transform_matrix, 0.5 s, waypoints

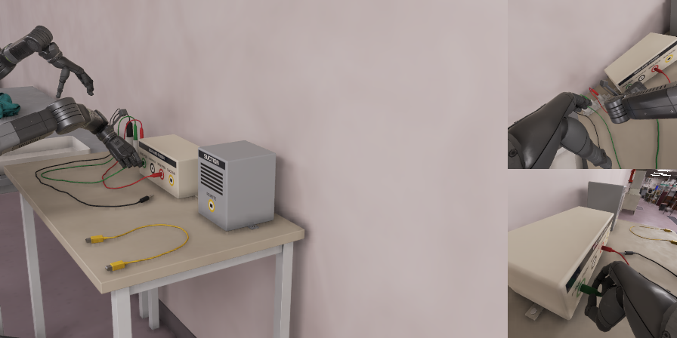R 645 -68 44, 50 3 -87, 7 -100 0, 1, tips 17 37 105, 18 61 107, 6 45 63, -10 43 56, -22 42 51. L 473 76 307, 0 0 -100, -100 0 0, 96, tips 15 12 123, 21 -106 124, 4 -106 125, -13 -107 122, -28 -104 102. Base. Camera -141 -2013 702, 53 79 -31, 83 -55 2
right matrix: 0.865 0.069 0.497 0.645 0.059 -0.998 0.035 -0.068 0.499 -0.001 -0.867 0.044; gripper: 0.001; thumb: 0.017 0.037 0.105; index: 0.018 0.061 0.107; middle: 0.006 0.045 0.063; ring: -0.010 0.043 0.056; little: -0.022 0.042 0.051
left matrix: 0.000 -1.000 -0.003 0.473 -1.000 0.000 0.000 0.076 0.000 0.003 -1.000 0.307; gripper: 0.096; thumb: 0.015 0.012 0.123; index: 0.021 -0.106 0.124; middle: 0.004 -0.106 0.125; ring: -0.013 -0.107 0.122; little: -0.028 -0.104 0.102
base: 0.000 0.000 0.000

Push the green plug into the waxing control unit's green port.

right matrix: 0.865 0.072 0.496 0.645 0.062 -0.997 0.036 -0.067 0.497 0.000 -0.867 0.045; gripper: 0.003; thumb: 0.017 0.035 0.105; index: 0.018 0.063 0.108; little: -0.021 0.041 0.052
left matrix: 0.000 -1.000 -0.002 0.472 -1.000 0.000 0.001 0.076 -0.001 0.002 -1.000 0.308
